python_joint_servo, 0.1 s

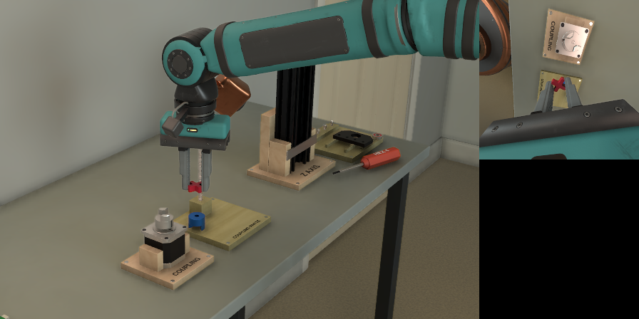R joints -30 -1 108 0 73 70, 562 285 890, 0 -1 -100, 64 77 0, 23. Camera -540 871 1476, 78 -48 -40, -51 -86 2
arm.servo_j([-0.521, -0.013, 1.884, -0.007, 1.269, 1.221])
arm.gripper.move(0.023)

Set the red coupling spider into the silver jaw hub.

arm.servo_j([-0.600, 0.006, 1.863, 0.000, 1.268, 1.089])
arm.gripper.move(0.000)
